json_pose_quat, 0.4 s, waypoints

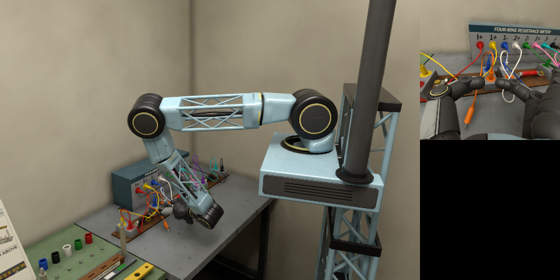R 614 -165 90, 84 -49 -23, -50 -86 2, 19, tips 0 -22 158, 30 124 157, 0 20 160, -30 125 157. Base. Camera 78 1042 832, 26 -91 -32, -96 -28 1
{"arm": {"position": [0.614, -0.165, 0.090], "rotation": [0.170, 0.760, -0.198, 0.596], "gripper": 0.019, "thumb": [0.000, -0.022, 0.158], "index": [0.030, 0.124, 0.157], "middle": [0.000, 0.020, 0.160], "ring": [-0.030, 0.125, 0.157]}, "base": [0.000, 0.000, 0.000]}

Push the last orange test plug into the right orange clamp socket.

{"arm": {"position": [0.609, -0.147, 0.092], "rotation": [0.118, 0.854, -0.282, 0.422], "index": [0.030, 0.125, 0.157], "middle": [0.000, 0.021, 0.160], "ring": [-0.030, 0.124, 0.158]}}
